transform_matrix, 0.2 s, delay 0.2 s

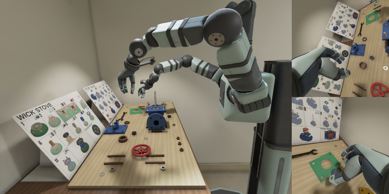R 674 -216 141, 30 21 -93, 69 -72 6, 29, tips 13 10 92, 13 66 91, 5 37 62, -8 34 55. L 551 229 287, -1 -2 -100, -93 38 0, 30, tips 12 -18 104, 20 -60 105, 5 -61 106, -8 -34 55. Base. Camera 260 821 417, 32 -91 -24, -95 -32 -6
right matrix: 0.656 0.692 0.300 0.674 0.662 -0.719 0.210 -0.216 0.361 0.061 -0.930 0.141; gripper: 0.029; thumb: 0.013 0.010 0.092; index: 0.013 0.066 0.091; middle: 0.005 0.037 0.062; ring: -0.008 0.034 0.055
left matrix: -0.379 -0.925 -0.008 0.551 -0.925 0.379 -0.017 0.229 0.019 0.001 -1.000 0.287; gripper: 0.030; thumb: 0.012 -0.018 0.104; index: 0.020 -0.060 0.105; middle: 0.005 -0.061 0.106; ring: -0.008 -0.034 0.055
base: 0.000 0.000 0.000

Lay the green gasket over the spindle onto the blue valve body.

right matrix: 0.795 0.446 0.411 0.708 0.400 -0.895 0.197 -0.195 0.456 0.008 -0.890 0.064; gripper: 0.030; thumb: 0.013 0.011 0.090; index: 0.013 0.068 0.091; middle: 0.005 0.037 0.063; ring: -0.008 0.034 0.056
left matrix: -0.215 -0.977 -0.009 0.559 -0.977 0.215 0.000 0.290 0.002 0.009 -1.000 0.298; gripper: 0.031; thumb: 0.013 -0.017 0.104; index: 0.020 -0.061 0.105
